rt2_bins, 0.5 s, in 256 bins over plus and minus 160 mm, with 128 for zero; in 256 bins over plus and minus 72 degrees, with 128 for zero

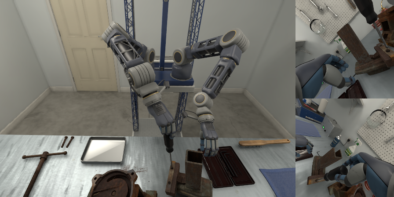R 868 -32 270, 3 20 -98, 89 44 12, 14, tips 13 21 104, 13 58 105, 5 38 53, -9 36 47. L 837 133 131, 42 -7 -90, -90 -9 -42, 30, tips 13 -18 105, 18 -61 105, 3 -60 105, -10 -61 102. Camera 1237 -98 667, -82 -1 -57, -2 100 0

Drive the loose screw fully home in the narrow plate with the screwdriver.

0 128 125 128 121 116 202 255 128 128 128 128 128 128 128 128 128 128 128 128 128 127 128 128 128 128 159 128 128 128 128 128 128 128 128 128 128 128 128
